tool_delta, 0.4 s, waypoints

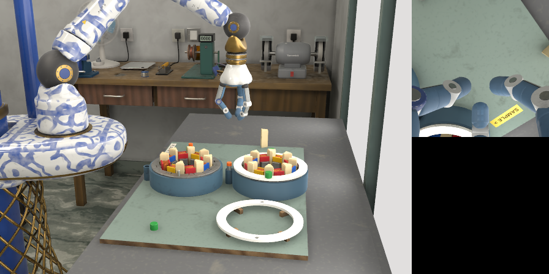R 83 384 1389, 0 100 0, 99 0 14, 22, tips 0 -19 146, 17 10 146, -16 9 146. Base. Camera 528, 0 31 95, 100 1 0

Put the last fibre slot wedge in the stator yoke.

R572593533499502517501t500500500i500500500m500500500 B500500500
